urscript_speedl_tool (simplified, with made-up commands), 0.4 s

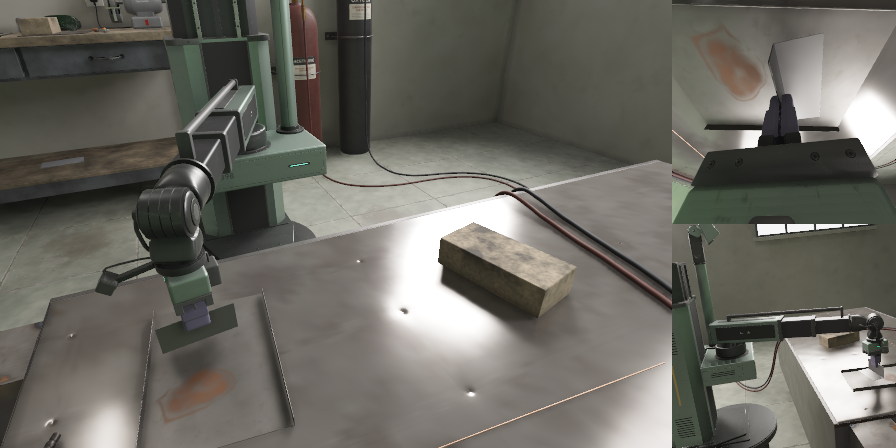R -230 422 477, 0 100 0, -49 1 87, 1. Camera 960, -1 48 88, 100 3 0

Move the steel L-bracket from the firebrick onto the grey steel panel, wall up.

speedl(in_tool([-0.020, 0.008, 0.000, -0.15, 0.00, -0.15]), a=5)
rq_move(254)
